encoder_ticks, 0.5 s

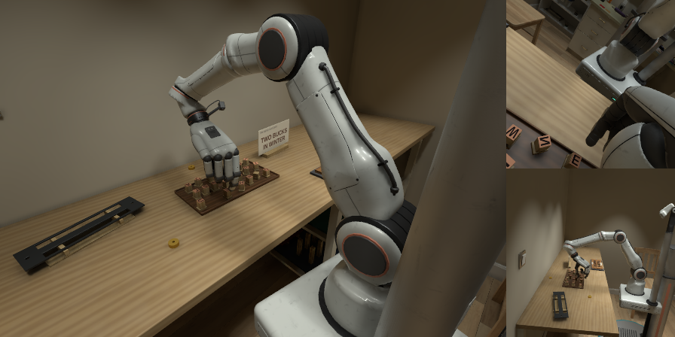R joints -10 30 83 -47 131 134, 530 62 866, 0 0 -100, -99 -15 0, 25, tips 21 34 177, 22 99 178, 9 62 105, -14 57 94, -30 55 84. Torso joints 376. Base. Camera -101 355 1264, 75 -48 -46, -54 -84 -2
1937,2392,2990,1514,3535,3568,25,21,34,177,22,99,178,9,62,105,-14,57,94,-30,55,84,376,0,0,2048

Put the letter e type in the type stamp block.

1941,2398,2997,1528,3510,3578,8,21,46,177,22,86,178,9,63,105,-14,57,94,-29,55,85,376,0,0,2048
